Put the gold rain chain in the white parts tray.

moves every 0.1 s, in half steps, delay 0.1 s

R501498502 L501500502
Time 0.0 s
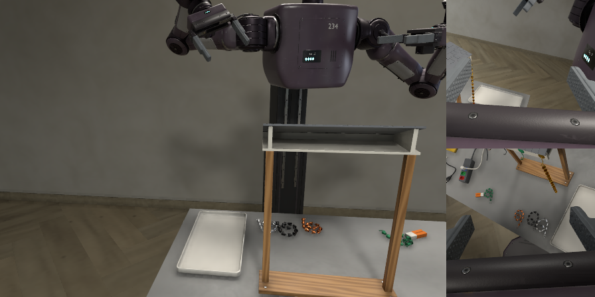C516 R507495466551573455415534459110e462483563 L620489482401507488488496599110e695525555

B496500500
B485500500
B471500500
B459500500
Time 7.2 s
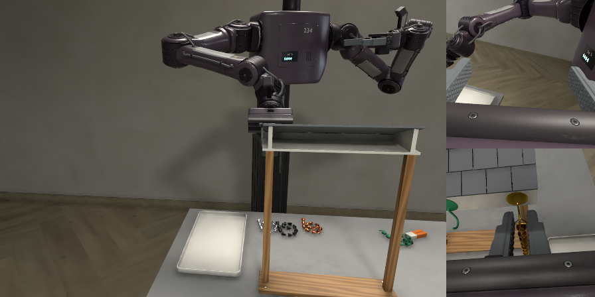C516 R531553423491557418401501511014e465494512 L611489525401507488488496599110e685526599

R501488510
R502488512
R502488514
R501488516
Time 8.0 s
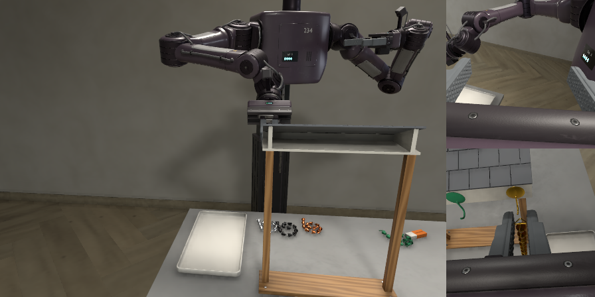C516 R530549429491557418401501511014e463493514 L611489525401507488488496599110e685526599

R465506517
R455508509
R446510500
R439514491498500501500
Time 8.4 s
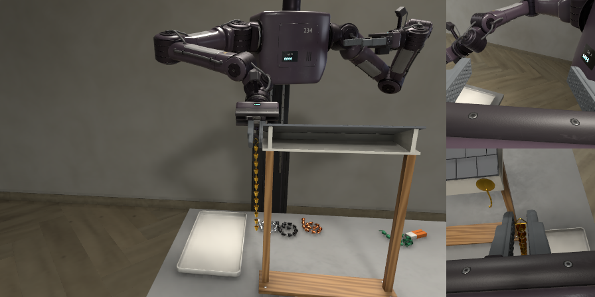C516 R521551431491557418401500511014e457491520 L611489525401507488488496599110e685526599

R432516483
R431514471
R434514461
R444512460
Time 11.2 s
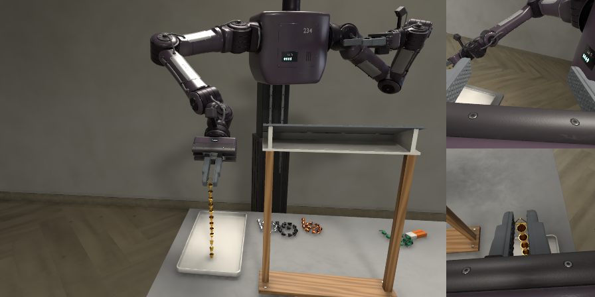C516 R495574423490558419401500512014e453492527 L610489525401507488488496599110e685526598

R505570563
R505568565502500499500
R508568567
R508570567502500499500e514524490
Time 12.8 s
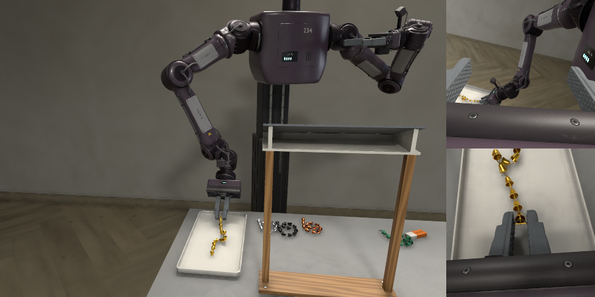C516 R500622470489562422401500513014e462514525 L610489525401507488488496599110e685526598

R503504516
R502502508
hold
hold
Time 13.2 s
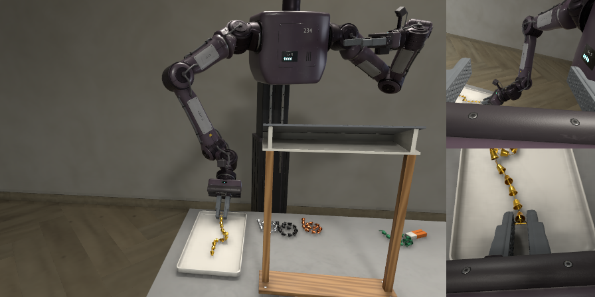C516 R500623473489562423401500513014e463515525 L610489525401507488488496599110e685526598

hold
hold
hold
R498498501
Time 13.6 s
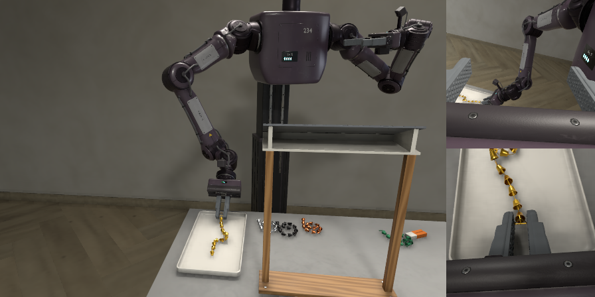C516 R500623472489562422401500513014e463515525 L610489525401507488488496599110e685526598

hold
hold
hold
R501498502500500500521
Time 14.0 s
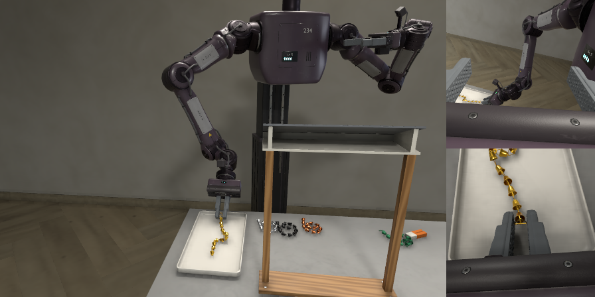C516 R500623472489562422401500513014e463515525 L610489525401507488488496599110e685526598

hold
hold
hold
hold
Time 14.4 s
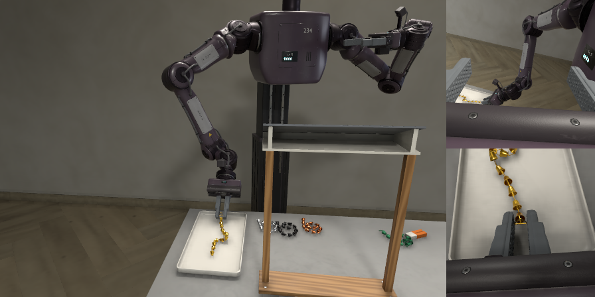C516 R500623472489562423401500513014e463515525 L610489525401507488488496599110e685526598

hold
hold
hold
R500488506500500500535
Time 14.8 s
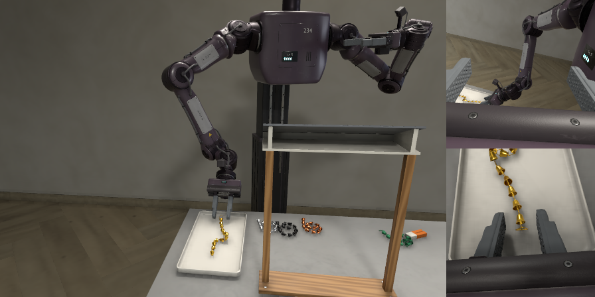C516 R500623472489562423401500513035e463515525 L610489525401507488488496599110e685526598

R502468514
R504442526e468472520
R503416537e459460529
R504402541
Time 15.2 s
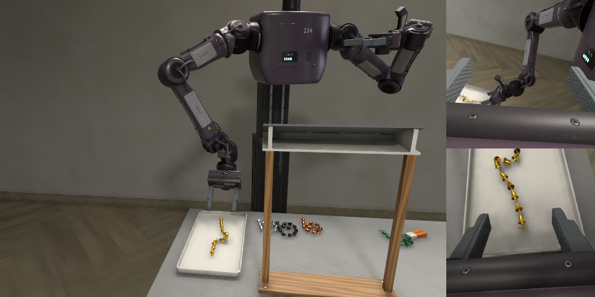C516 R501614476489563423401500513070e459511527 L610489524401507488488496599110e685526598

R506400540
R505412536
R504430528e476474530
R501456518
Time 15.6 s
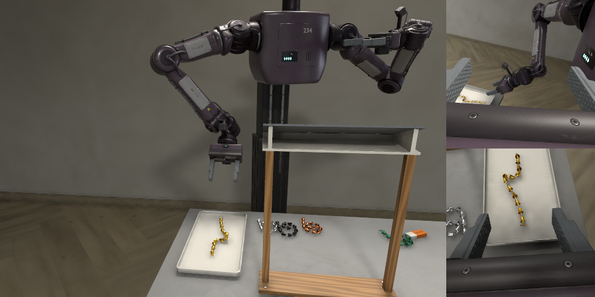C516 R502593484489563423401500513070e451501534 L610489525401507488488496599110e685526598

R500482508
hold
hold
hold
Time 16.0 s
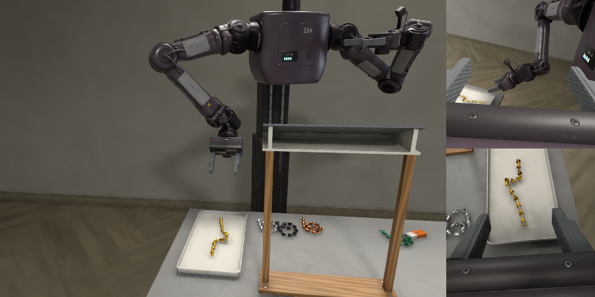C516 R502590486489562423401500513070e449499537 L610489525401507488488496599110e685526598

hold
hold
R499500504
R501500504
R501500504
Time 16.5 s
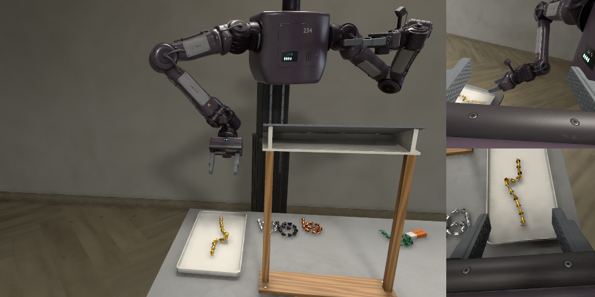C516 R502590486489562423401500513070e449499537 L610489525401507488488496599110e685526598

hold
hold
hold
hold
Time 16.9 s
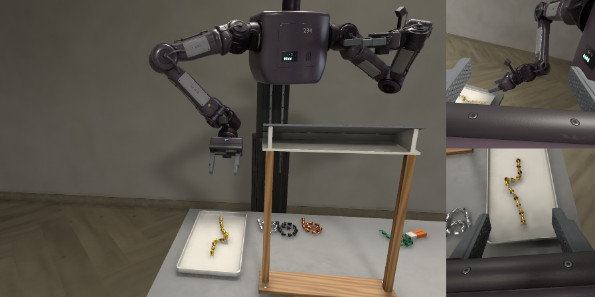C516 R502590486489562423401500513070e449500537 L610489525401507488488496599110e685526598

hold
hold
hold
hold
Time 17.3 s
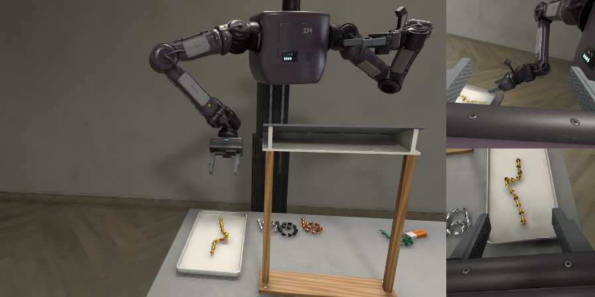C516 R502590486489562423401500513070e449500537 L610489525401507488488496599110e685526598

done
